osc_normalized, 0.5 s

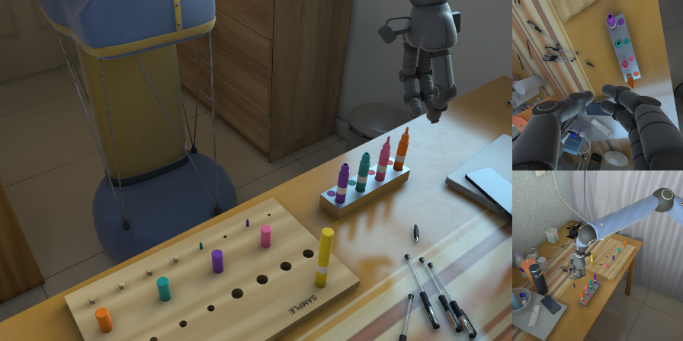R 917 186 228, 26 2 -97, -89 39 -23, 12, tips 0 -18 177, 15 17 178, -15 16 178. Base. Camera 1369 -461 686, -65 42 -64, 54 84 0

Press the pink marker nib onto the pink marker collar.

[-0.179, -0.036, -0.094, -0.067, 0.289, 0.466, 0.84, 0.000, 0.000, 0.000, 0.000, 0.000, 0.000, 0.000, 0.000, 0.000, 0.000, 0.000, 0.000]
